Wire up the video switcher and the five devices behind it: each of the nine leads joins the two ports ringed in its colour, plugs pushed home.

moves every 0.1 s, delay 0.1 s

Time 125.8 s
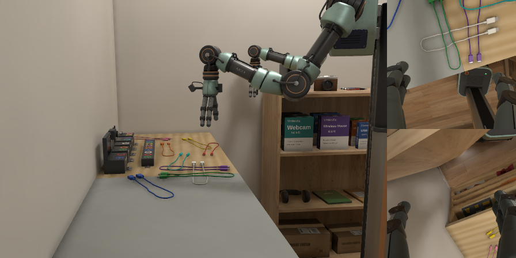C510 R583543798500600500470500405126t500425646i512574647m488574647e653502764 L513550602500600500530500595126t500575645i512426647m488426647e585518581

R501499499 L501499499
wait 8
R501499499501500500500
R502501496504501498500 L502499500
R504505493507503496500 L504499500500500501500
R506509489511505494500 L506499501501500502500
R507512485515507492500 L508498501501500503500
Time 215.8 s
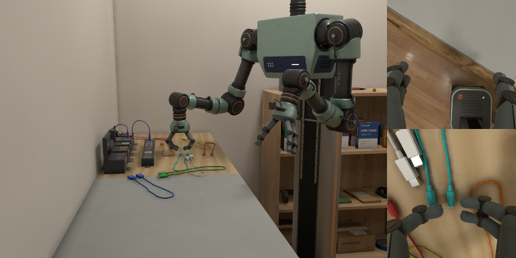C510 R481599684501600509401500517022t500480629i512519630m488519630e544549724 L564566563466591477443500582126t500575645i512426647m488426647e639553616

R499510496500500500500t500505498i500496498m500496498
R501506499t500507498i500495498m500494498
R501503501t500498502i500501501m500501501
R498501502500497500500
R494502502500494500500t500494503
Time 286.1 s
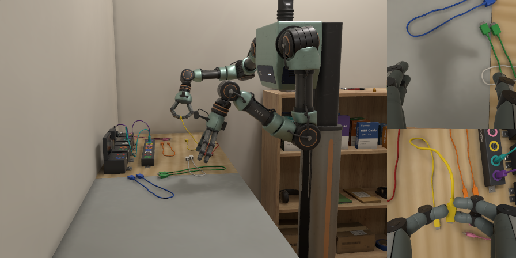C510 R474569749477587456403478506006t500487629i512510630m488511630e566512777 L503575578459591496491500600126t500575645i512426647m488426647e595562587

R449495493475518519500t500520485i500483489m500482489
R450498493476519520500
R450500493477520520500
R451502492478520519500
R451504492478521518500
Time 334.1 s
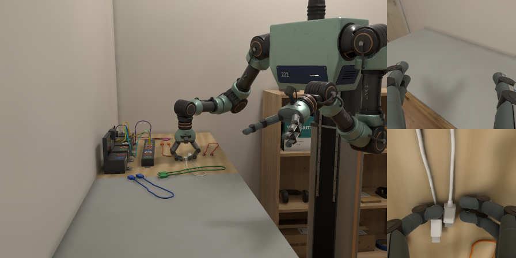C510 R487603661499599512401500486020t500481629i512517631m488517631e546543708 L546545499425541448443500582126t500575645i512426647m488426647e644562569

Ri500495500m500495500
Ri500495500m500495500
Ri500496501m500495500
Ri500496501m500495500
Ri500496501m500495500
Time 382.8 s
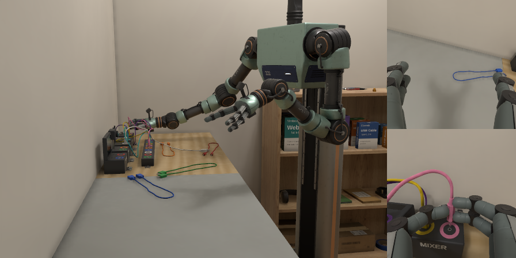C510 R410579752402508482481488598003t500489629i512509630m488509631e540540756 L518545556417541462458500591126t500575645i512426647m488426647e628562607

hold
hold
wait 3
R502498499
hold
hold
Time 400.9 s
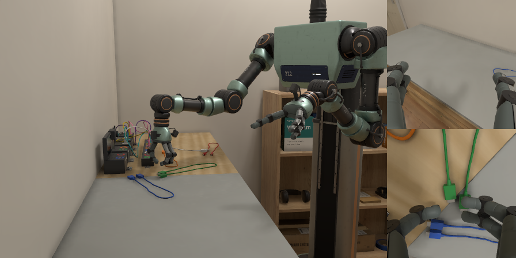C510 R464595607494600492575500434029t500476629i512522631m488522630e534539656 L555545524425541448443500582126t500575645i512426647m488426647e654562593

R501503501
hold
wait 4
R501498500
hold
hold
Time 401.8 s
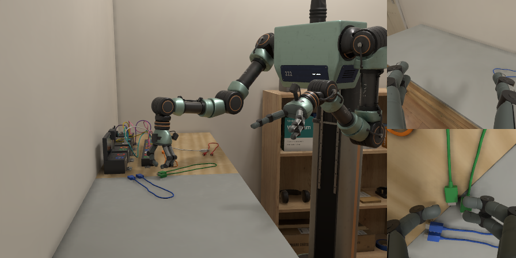C510 R464596607493599492576500435030t500476630i512523631m488523631e535539656 L555545524425541448443500582126t500575645i512426647m488426647e654562593

hold
R504506506500499500500
R506512512
R505512510500499500500
R502508504
R501504500
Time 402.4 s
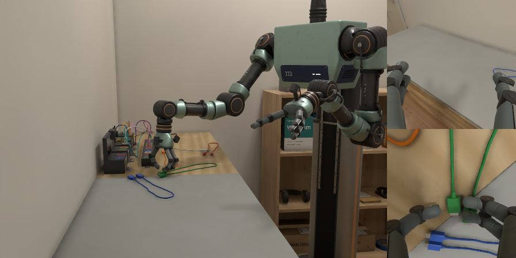C510 R466600610493599492577500436030t500476630i512523631m488523631e536542658 L555545524425541448443500582126t500575645i512426647m488426647e654562593

R500502500
R498501503500503500500
R496501505500506500500
R494502506500507500500
R494503507500507500500
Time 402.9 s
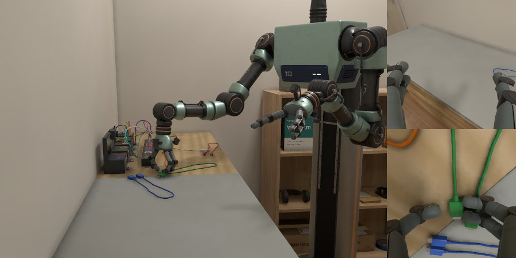C510 R465602611493599493573500432030t500476630i512523631m488523630e535541659 L555545524425541448443500582126t500575645i512426647m488426647e654562593

R494503507500508500500
R495502506500508500500
R495503506500507500500
R495503506500506501500
hold
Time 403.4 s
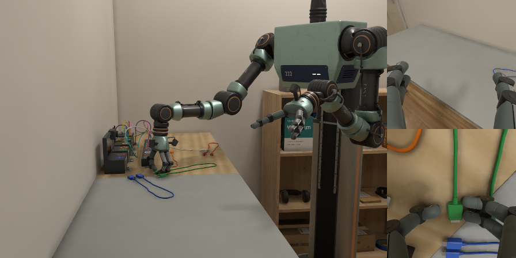C510 R461603614492599493564499423030t500476630i512523631m488523630e533540660 L555545524425541448443500582126t500575645i512426647m488426647e654562593

R500503502
R501502501
hold
hold
Rt500505500i500496501m500495500
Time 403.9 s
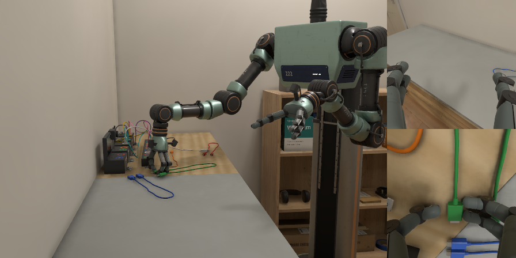C510 R461603614492599493562500421030t500476630i512523630m488523630e533540660 L555545524425541448443500582126t500575645i512426647m488426647e654562593

hold
Ri500496501m500495500
Rt500503500i500496501m500495500
R501501501500499500500i500496501m500495500
Rt500502500i500496501m500495500
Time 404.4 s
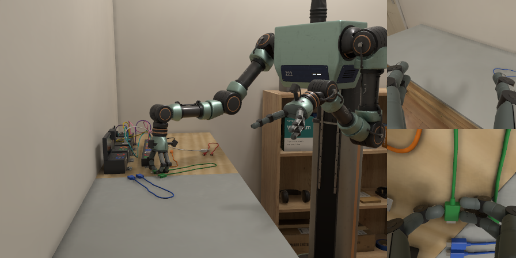C510 R461603614492599493562500421019t500482630i512518630m488517631e533540660 L555545523425541448443500582126t500575645i512426647m488426647e654562593

Rt500497500i500496501m500501500
Rt500500499i500500501m500499499
Rt500502498i500499500m500497498
Rt500505497m500496498
R501500502t500504498i500499500
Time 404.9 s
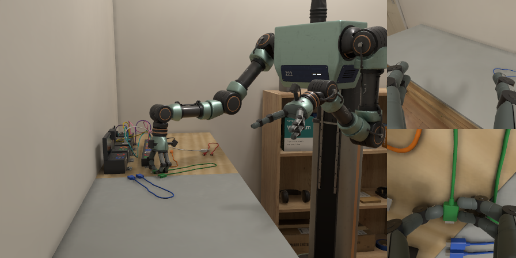C510 R461604614492599493562500422017t500481629i512516629m488515630e533540660 L555545524425541448443500582126t500575645i512426647m488426647e654562593

R501497502t500504499i500498500m500496499
R501493502
R501489501t500504499
R501489500t500503499m500497499
hold
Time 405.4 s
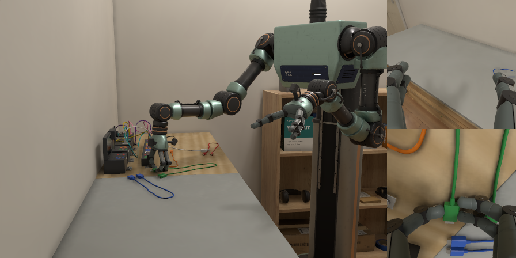C510 R461601614492599493563500422017t500482629i512516630m488515631e533540661 L555545524425541448443500582126t500575645i512426647m488426647e654562593

hold
hold
R501494501496503499500t500504498i500497499m500496498
R501488503492507497500t500509496i500493497m500492496
R501483507486511495500t500514492i500489494m500488493
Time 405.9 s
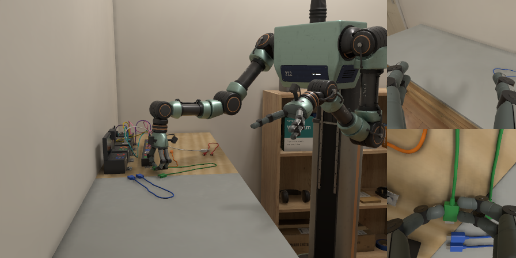C510 R461599614493599490560496420016t500482629i512516630m488515631e533541663 L555545523425541448443500582126t500575645i512426647m488426647e654562593

R502478510482514494500t500515492i500489494m500487494
R504473517478518492500t500515491i500488494m500486493
R504468524474522490500t500516490i500488493m500485492
R503469531474524489500t500518488i500487493m500484491
R501470534475525488500t500519486i500487492m500482489
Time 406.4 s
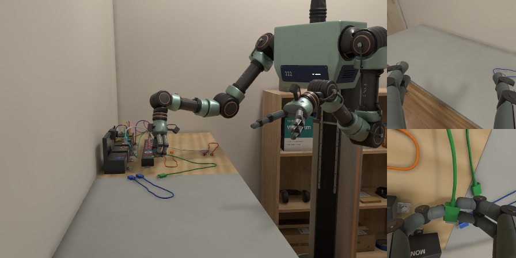C510 R462586622497590456530459414014t500483629i512513629m488515630e533546689 L555545524425541448443500582126t500575645i512426647m488426647e654562593

R499474535477525487500t500521485i500485492m500481489
R495477535478527486500
R491480533479528485500
R488483531479528486500
R486487528480528487500
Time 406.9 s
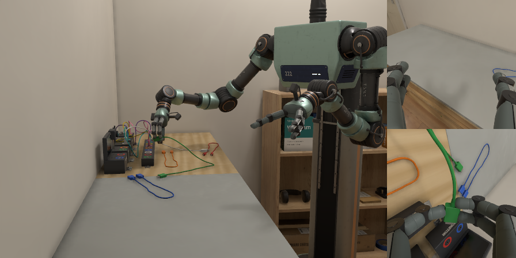C510 R459573639487568428478427435012t500484629i512512629m488514630e537539722 L555545524425541448443500582126t500575645i512426647m488426647e654562593

R483490524481528487500
R480492521480528488500t500518489i500488494m500483492
R479494519479528489500t500515491i500490495m500485493
R478497517479528490500t500516490m500484492
R477499515478529491500t500515491m500485493
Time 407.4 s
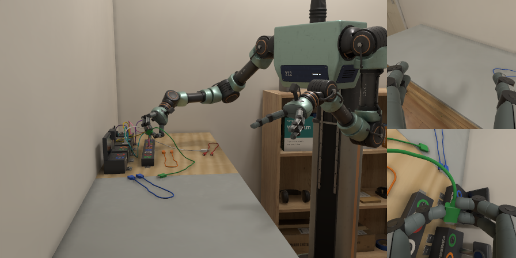C510 R448569651460545420439422486012t500484629i512512629m488515630e542533734 L555545524425541448443500582126t500575645i512426647m488426647e654562593

R477501512478528493500t500517489i500488494m500483492
R477502510477528494500t500519487i500486492m500481490
R477503508477528495500t500521485i500485491m500480489
R477504506476528495500
R478506503476528496500
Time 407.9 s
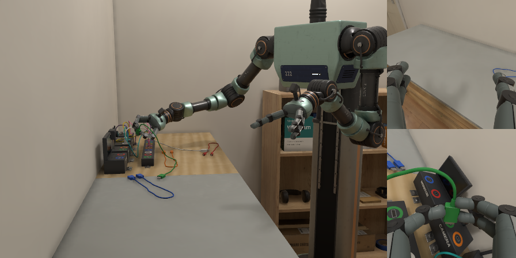C510 R434570657427522436439438549012t500484629i512512629m488514630e548542727 L555545524425541448443500582126t500575645i512426647m488426647e654562593

R478508501477528496500
R479511499478529496500
R480513498479529496500
R484512497482526496500
R489509497486521497500
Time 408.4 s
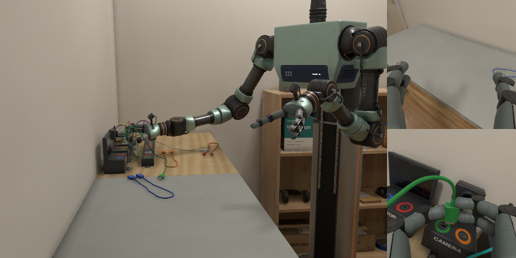C510 R422576658404510474472471592012t500484629i512512629m488514630e548553704 L555545524425541448443500582126t500575645i512426647m488426647e654562593

R494507497490516497500t500520487i500486492m500481490
R497505498494511498500t500517490i500489494m500483492
R499502499497506499500t500516491i500490495m500484493
hold
Rt500516490
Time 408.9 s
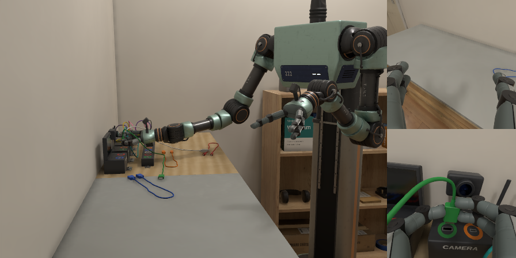C510 R419579657401511494492485599012t500484630i512512630m488514631e547554694 L555545524425541448443500582126t500575645i512426647m488426647e654562593

hold
hold
R501502498502499499500
R502506497504498499500
R502506498
R501504500
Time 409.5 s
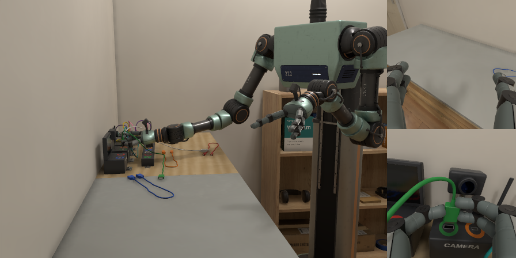C510 R419581657401512493491482598012t500484630i512512630m488514631e547554694 L555545524425541448443500582126t500575645i512426647m488426647e654562593

R500502500
R499501500
R500502500
R501502500
R502502500t500517489i500488493m500483491
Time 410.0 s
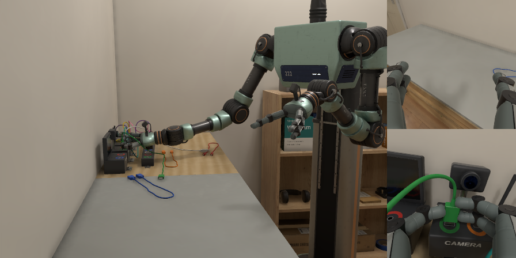C510 R419583657401512493491482598012t500484630i512512630m488514631e546554693 L555545524425541448443500582126t500575645i512426647m488426647e654562593

hold
Rt500519487i500487492m500482490
Rt500521486i500485491m500480489
Rt500521485i500484490m500479488
R501500501
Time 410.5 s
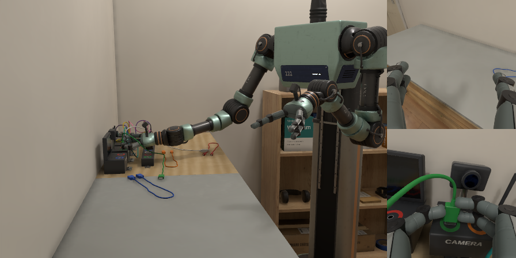C510 R419583656401512493491482598012t500485630i512512630m488514631e546554693 L555545524425541448443500582126t500575645i512426647m488426647e654562593

hold
hold
R502501502
hold
R501502501
hold
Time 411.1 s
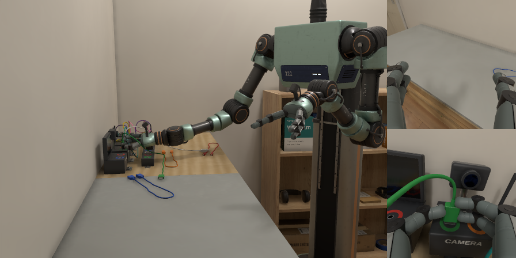C510 R419583657401512493490482598012t500484630i512512630m488514631e546554693 L555545524425541448443500582126t500575645i512426647m488426647e654562593

hold
R501502501
hold
hold
R501504501
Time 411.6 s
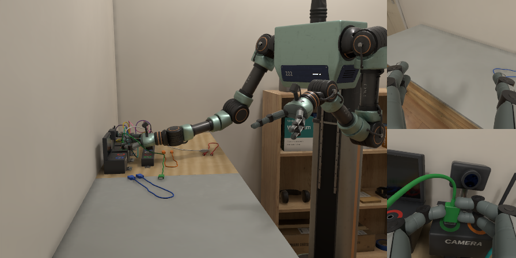C510 R419583657401512493491482598012t500484630i512512630m488514631e546554693 L555545524425541448443500582126t500575645i512426647m488426647e654562593

R501505501
R501506500
R501507500
R501508501
R502510501
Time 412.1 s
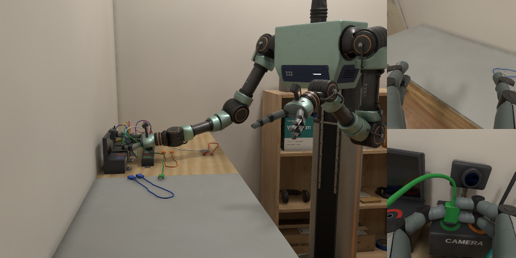C510 R418584656401511493491481598012t500485629i512512630m488514631e545553692 L556545524425541448443500582126t500575645i512426647m488426647e654562593

R502511501
R502512501
hold
hold
hold
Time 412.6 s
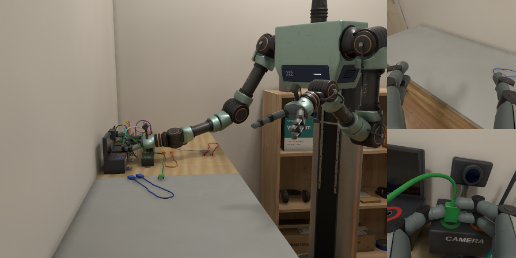C510 R418585656401511493491481598012t500485629i512512630m488514631e545553691 L556545524425541448443500582126t500575645i512426647m488426647e654562593

R501503500
R501499500
R501497500
R501496500
hold
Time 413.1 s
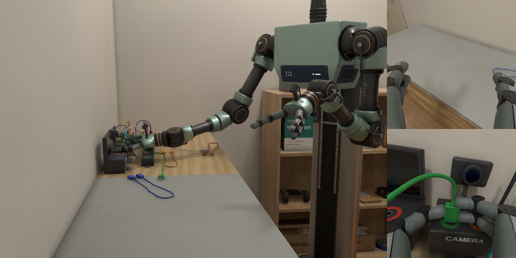C510 R418585657401513493490482598012t500485629i512512630m488514631e546554692 L555545524425541448443500582126t500575645i512426647m488426647e654563593

Rt500520486i500486491m500480489
hold
Rt500521485i500485491m500479488
Rm500480489
R501497500t500515490i500490494m500486492
R501498500t500503497i500501499m500497497
Rt500494500i500509501m500506500
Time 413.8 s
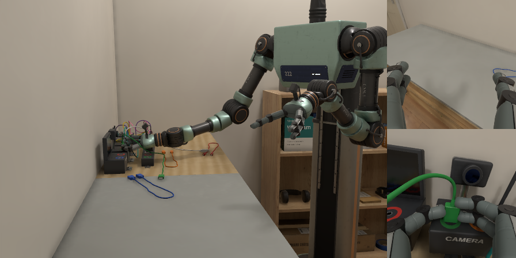C510 R418585657401512493490482598013t500484629i512512630m488515631e546554692 L555545524425541448443500582126t500575645i512426647m488426647e654562593

R503498500t500493500i500510501m500507500
R506498500t500493501i500510501m500507500
R510498501t500496500i500504500m500504500
R516495502t500499500m500501500
R522491502i500499500
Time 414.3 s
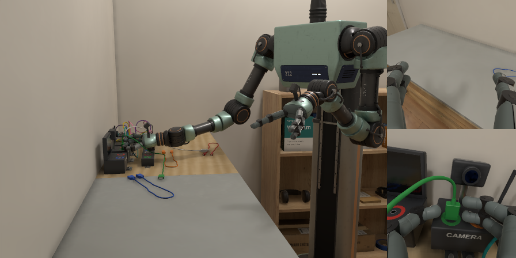C510 R422583657401512493490482598029t500477629i512522630m488522631e549555695 L555545524425541448443500582126t500575645i512426647m488426647e654562593

R529491503
R534490503
R538490503
R538489502
R527490503500497501500t500501500
